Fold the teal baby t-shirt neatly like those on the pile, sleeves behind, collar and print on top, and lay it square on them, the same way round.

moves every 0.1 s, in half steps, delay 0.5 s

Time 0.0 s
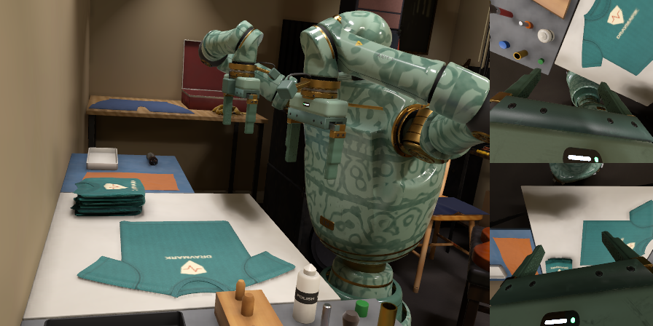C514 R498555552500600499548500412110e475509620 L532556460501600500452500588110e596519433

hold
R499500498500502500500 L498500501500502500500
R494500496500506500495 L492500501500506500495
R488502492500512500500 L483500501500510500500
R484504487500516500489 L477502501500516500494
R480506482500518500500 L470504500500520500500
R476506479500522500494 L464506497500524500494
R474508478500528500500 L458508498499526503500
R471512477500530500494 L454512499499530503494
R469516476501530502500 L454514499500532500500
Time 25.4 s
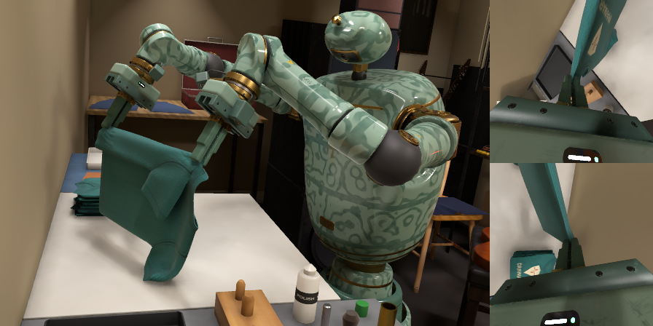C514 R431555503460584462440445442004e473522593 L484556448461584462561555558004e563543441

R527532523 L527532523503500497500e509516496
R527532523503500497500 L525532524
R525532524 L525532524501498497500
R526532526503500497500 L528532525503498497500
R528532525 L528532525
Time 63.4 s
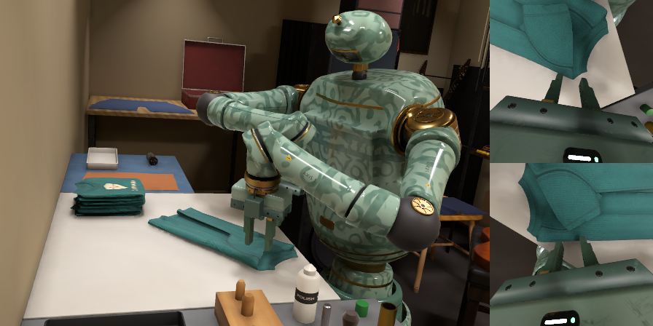C514 R525602510482598489412490547032e483546567 L515603477506598518588504453033e575571441

R514506486498508501500 L503506503503508503500
R506502493498504501500
hold
hold
hold
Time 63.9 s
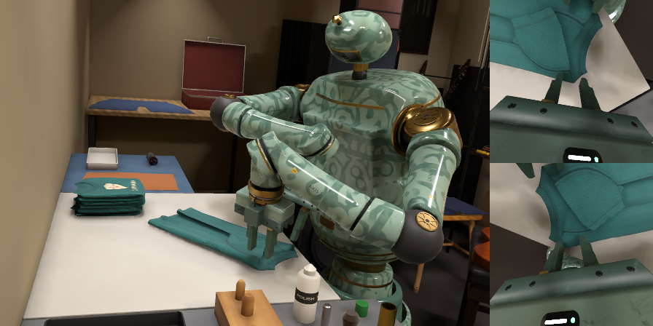C514 R533605501478597491420488559032e492546557 L516606477504597523579511440033e578576442

R503506501 L499504503
R503512501 L499510503
R503516501 L498514505
R504516500 L498514505
R504516500 L498514505
R503512501 L499512503
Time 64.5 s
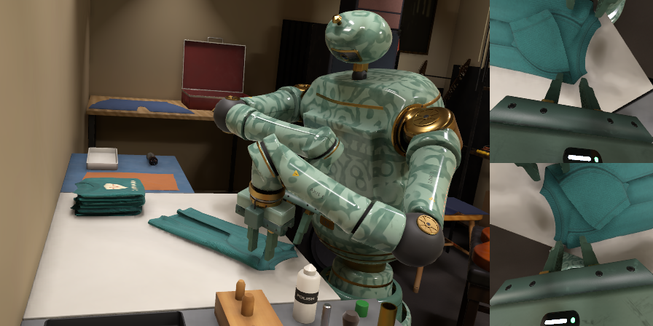C514 R533606500478597491422488561032e493547556 L516607478504597524578512439033e578577443

R501508502 L499508503
hold
hold
hold
hold
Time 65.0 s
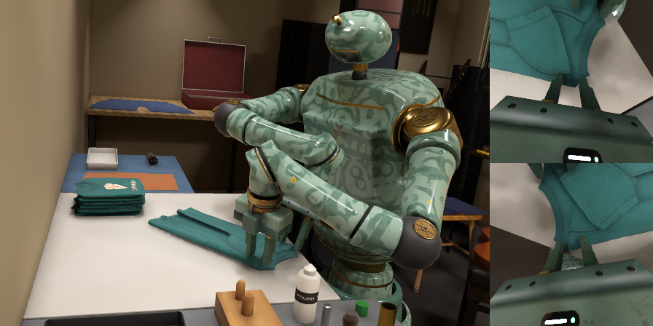C514 R534610500478597491421488561032e494550555 L515611478504597524578512439033e578580444

R500502500 L501502502
R500504500 L501504502
R500504500 L501506502
R500504500 L501504502
R500504500 L501504502
R500504500 L501504502
L501506502
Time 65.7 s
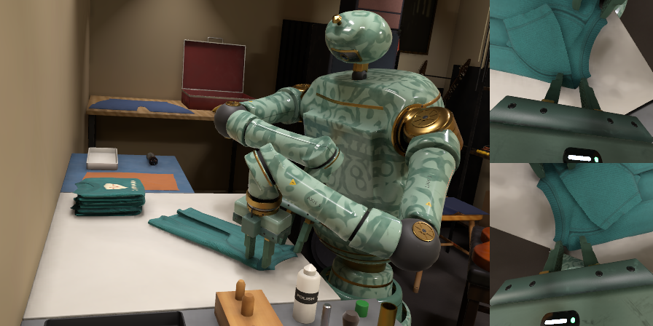C514 R534611500478597491422488561032e494550556 L515612479504597524578512439033e578581445

L501506502
L501506502
hold
hold
hold
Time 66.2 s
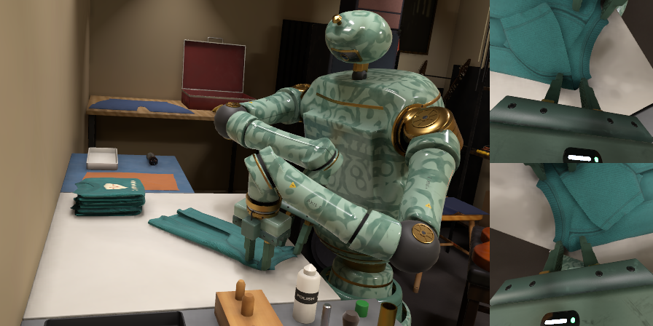C514 R534612500478597490421488561031e494551556 L515613479504597524578512439033e579582445

hold
R498506501501500502494 L501506502500500500492
R500504500 L501504502
hold
hold
R498504501500500500495 L501504502501500502496
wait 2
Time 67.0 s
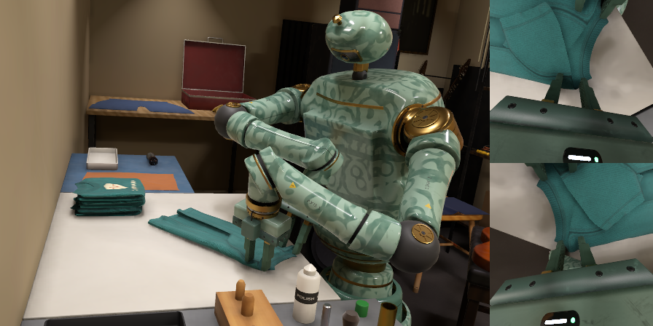C514 R534612500478597490421488561025e494551555 L515614479504597523578512439025e579582445

hold
R496504502501500502494 L501506502502500499494
hold
L500504500
hold
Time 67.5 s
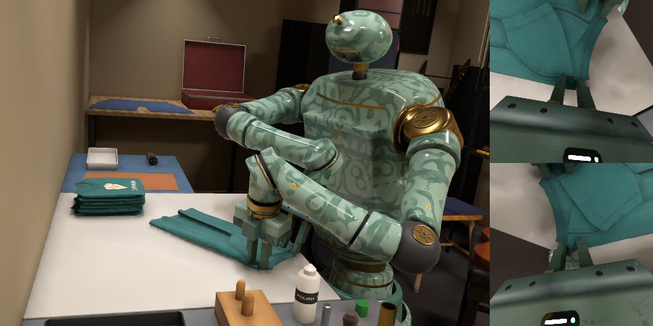C514 R534612500478597490421489561021e494551556 L515614479503597523578512439021e579582445

R498504501502502499494 L501504502499500498494
hold
R500504500500500500500
L502504499
R500504500500500500494 L502506499500500500495
R500504500500500500494 L502506499500500500495
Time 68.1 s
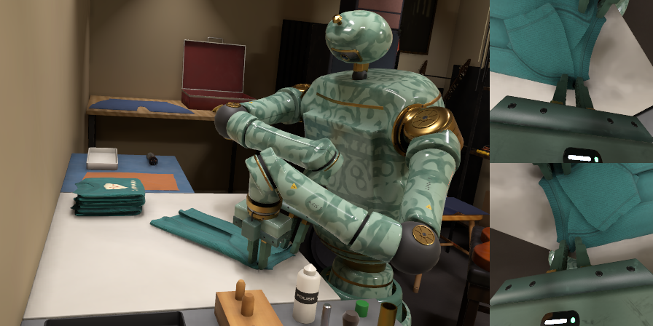C514 R534612500478597490421488561016e494551556 L515614479503597524578513439016e579582445

hold
hold
hold
L502504499499500498490
hold
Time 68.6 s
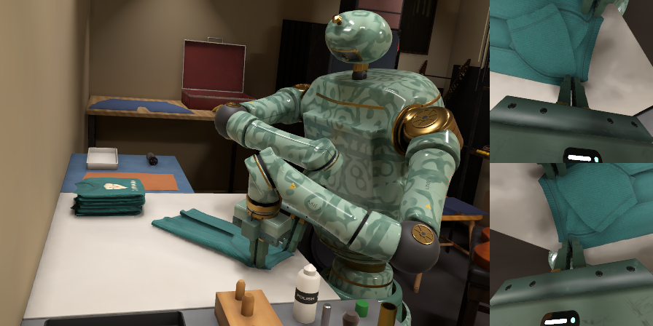C514 R534612500478597491422488561006e494551555 L515614479503597524578513439005e579582446

L502506499
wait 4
R500500500 L500500500
R501492502 L500494500
R499484503499498498500 L499486503499500498500
R497478503498498496490 L497476503
R493474505 L495472504499500498500
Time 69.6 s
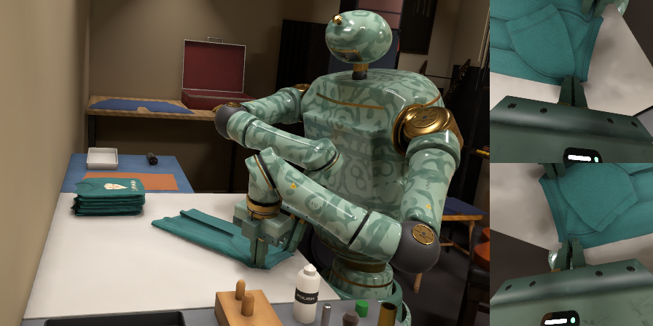C514 R534612500477597491422488561006e494551555 L515614479503597524578512439003e579582445

R494474507497500499500 L495474504498500496500
R494476507497500499500 L494476507
R492478508498500496500 L493476509499500498500
R492478508 L491478510497500497500
R490478508498500496500 L489478511
